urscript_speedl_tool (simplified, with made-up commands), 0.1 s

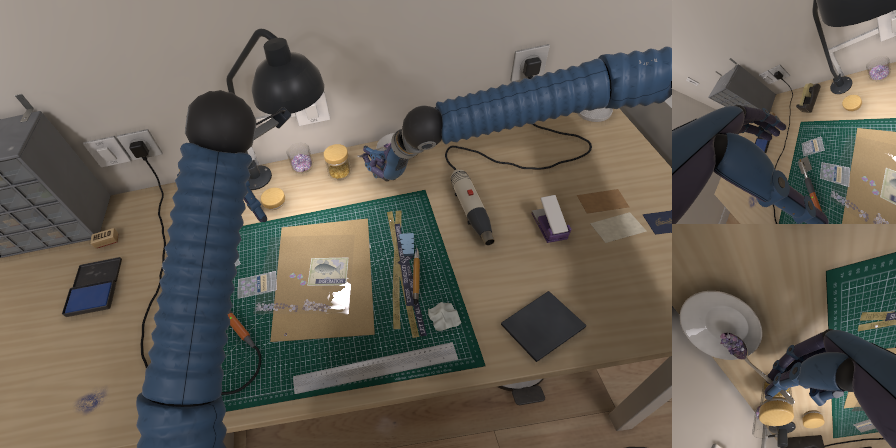R -41 757 837, -64 30 70, 2 92 -38, 0, tips 15 32 144, 24 47 142, 6 46 142, -10 36 57. L -268 539 518, 0 100 0, 79 0 -62, 116, tips 15 27 139, 23 -111 142, 6 -111 142, -11 -112 137. Camera 1574, -13 77 63, 99 16 0

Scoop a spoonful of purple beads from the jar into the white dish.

right: speedl(in_tool([0.021, -0.033, -0.006, 0.06, -0.15, 0.58]), a=5)
right: rq_move(255)
right: set_thumb([0.000, 0.000, 0.000])
right: set_index([0.000, 0.000, 0.000])
right: set_middle([0.000, 0.000, 0.000])
right: set_ring([0.000, 0.000, 0.000])
left: speedl(in_tool([-0.001, 0.001, 0.000, 0.00, 0.00, 0.00]), a=5)
left: rq_move(0)
left: set_thumb([0.000, 0.000, 0.000])
left: set_index([0.000, 0.000, 0.000])
left: set_middle([0.000, 0.000, 0.000])
left: set_ring([0.000, 0.000, 0.000])
